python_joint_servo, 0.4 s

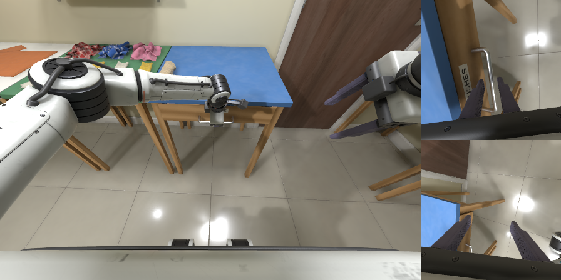R joints 93 79 -73 125 -97 89 138, 443 -347 901, 42 -2 -91, -91 4 -42, 91. L joints 91 1 -110 66 73 -61 -18, 620 -27 720, 44 -2 -90, -90 3 -44, 31. Torso joints 216. Base. Head 0 52. Camera 145 0 1178, 62 0 -78, 0 -100 0
right.servo_j([1.621, 1.385, -1.274, 2.183, -1.685, 1.555, 2.400])
right.gripper.move(0.091)
left.servo_j([1.590, 0.015, -1.916, 1.150, 1.281, -1.071, -0.323])
left.gripper.move(0.031)
torso.move(0.216)
base.move(0.000, 0.000, 0.000)
head.move(0.001, 0.901)

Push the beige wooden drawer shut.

right.servo_j([1.623, 1.384, -1.272, 2.182, -1.684, 1.558, 2.400])
left.servo_j([1.720, 0.114, -1.893, 1.386, 1.320, -1.156, -0.242])
left.gripper.move(0.043)
torso.move(0.215)
head.move(0.004, 0.901)
